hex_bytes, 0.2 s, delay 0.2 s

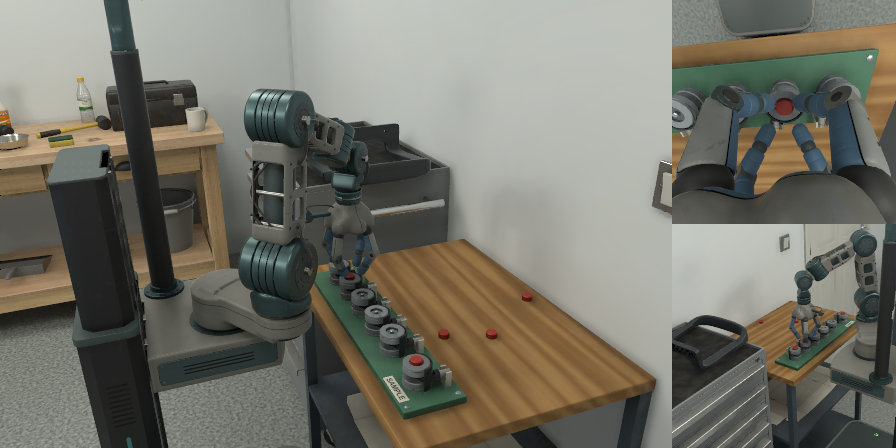R 12 616 1218, 0 100 0, 52 0 86, 37, tips 0 -28 157, 28 0 158, 0 28 157, -29 0 157. Base. Camera 714, -1 39 92, 100 3 0

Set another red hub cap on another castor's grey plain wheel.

5D181D7E1800800800C5C800800800800800800800800800800800800800800800
